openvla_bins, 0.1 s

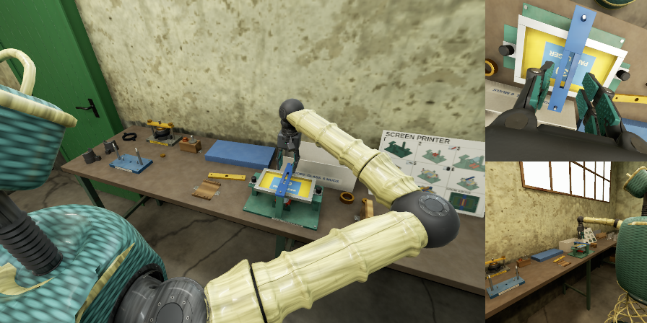R 182 13 923, 5 83 56, -93 -17 34, 48. Base. Camera 762, -4 -82 -57

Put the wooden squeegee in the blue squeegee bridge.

128 128 128 128 128 128 109 129 128 128
